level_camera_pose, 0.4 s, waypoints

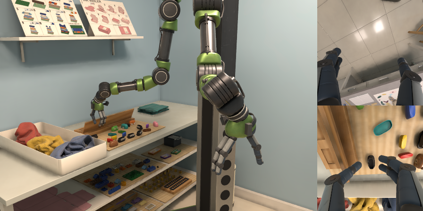R -389 524 1754, -4 100 3, 79 5 -61, 39, tips 0 -28 145, 12 28 147, -12 27 147. L 227 361 776, 0 100 0, 94 0 34, 126, tips 0 75 145, 12 -74 147, -12 -74 147. Base. Camera 632, 0 23 97, 100 1 0
R403631688496600503579505439039t500500500i500500500m500500500 L557590444500600500594500534126t500500500i500500500m500500500 B500500500

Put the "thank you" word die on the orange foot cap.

R400640679496600503579506439039
